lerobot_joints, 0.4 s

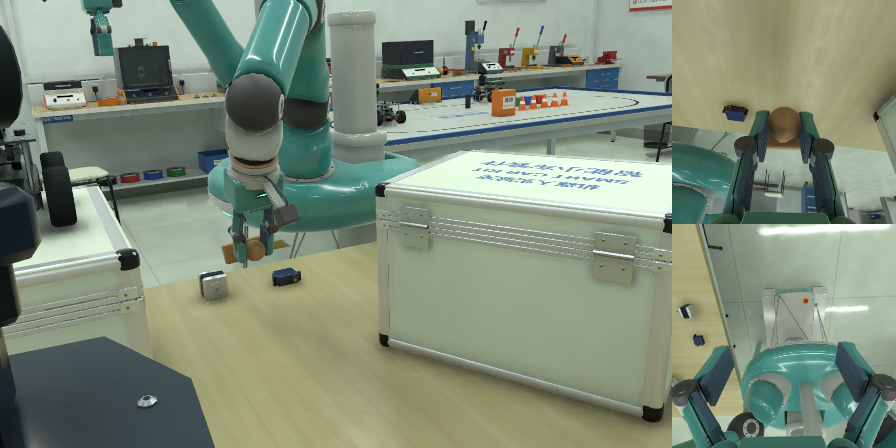R joints -45 39 58 -14 97 45, 433 70 408, 0 0 -100, 0 -100 0, 96. L joints 58 33 73 -1 77 -142, 319 580 132, -3 -37 -93, 100 7 -7, 28. Torso joints 520. Camera 573 1409 420, -41 -87 -29, -90 44 -5
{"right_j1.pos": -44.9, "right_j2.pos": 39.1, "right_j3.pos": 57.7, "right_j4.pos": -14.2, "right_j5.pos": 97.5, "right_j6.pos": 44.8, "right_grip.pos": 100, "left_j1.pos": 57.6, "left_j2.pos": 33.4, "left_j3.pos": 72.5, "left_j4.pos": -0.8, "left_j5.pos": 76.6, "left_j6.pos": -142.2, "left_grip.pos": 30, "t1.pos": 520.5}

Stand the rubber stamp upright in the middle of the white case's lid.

{"right_j1.pos": -44.8, "right_j2.pos": 39.1, "right_j3.pos": 57.8, "right_j4.pos": -14.2, "right_j5.pos": 97.4, "right_j6.pos": 44.8, "right_grip.pos": 100, "left_j1.pos": 58.9, "left_j2.pos": 20.4, "left_j3.pos": 78.5, "left_j4.pos": -11.4, "left_j5.pos": 73.0, "left_j6.pos": -135.3, "left_grip.pos": 15, "t1.pos": 520.5}
